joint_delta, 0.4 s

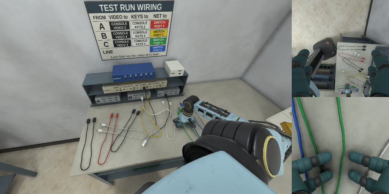R joints -44 51 26 108 57 -80 -66, 256 -480 -6, -6 3 -100, 43 91 0, 24, tips 19 -20 109, 19 20 109, -19 21 109, -19 -21 109. L joints 148 17 -146 40 -33 115 -17, 500 277 574, 0 0 -100, 91 -43 0, 112, tips 19 66 131, 19 -66 131, -19 -66 131, -19 66 131. Torso joints 765. Base. Head -38 45. Camera 116 -51 648, 56 -44 -71, -62 -79 0

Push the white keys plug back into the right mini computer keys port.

R485496516514505489500499t500500500i500500500m500501501r500499501 B500500500
